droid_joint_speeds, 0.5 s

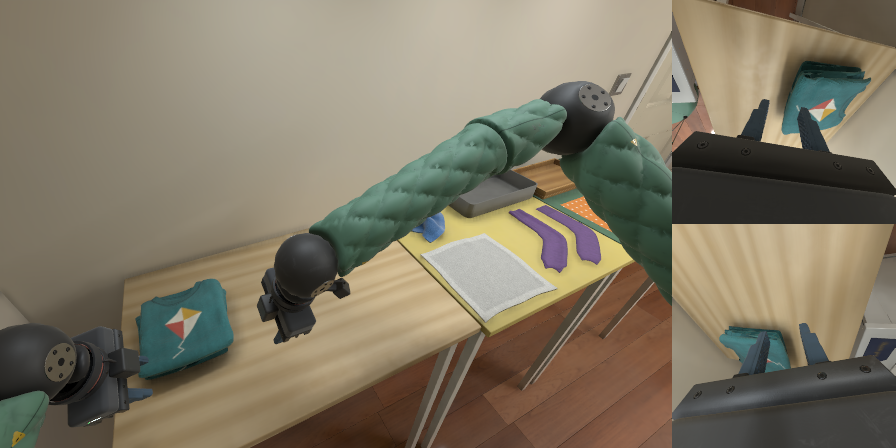R joints 125 10 -111 101 -80 62 9, 726 202 964, 36 13 -92, -92 21 -33, 43. L joints 120 68 -111 103 -72 70 -74, 784 420 959, 28 -31 -91, 90 -24 36, 41. Torso joints 449. Base. Camera 384 352 1464, 61 -52 -60, -65 -76 1

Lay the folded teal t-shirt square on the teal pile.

[0.03, 0.29, 0.02, 0.14, 0.21, 0.16, -0.45, 0.59, 0.04, -0.11, 0.00, -0.08, 0.05, 0.26, -0.23, 0.60, -0.002, 0.000, 0.000, 0.000]
